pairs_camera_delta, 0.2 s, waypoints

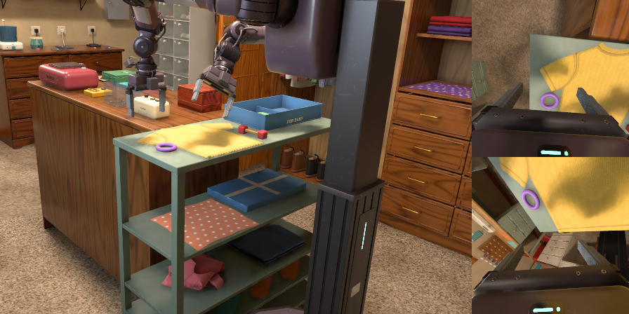R -82 -165 1439, -27 90 -33, 80 40 45, 110. L -294 -154 1472, -4 94 33, 70 -20 68, 110. Base. Camera 1362, 5 -94 -33

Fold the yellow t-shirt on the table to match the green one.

R: position x=-5 y=+15 z=-38 rotation rx=+6.0 ry=-4.2 rz=-4.4 | L: position x=+0 y=+0 z=+0 | base forward=+0 left=+0 turn_left=+0.0
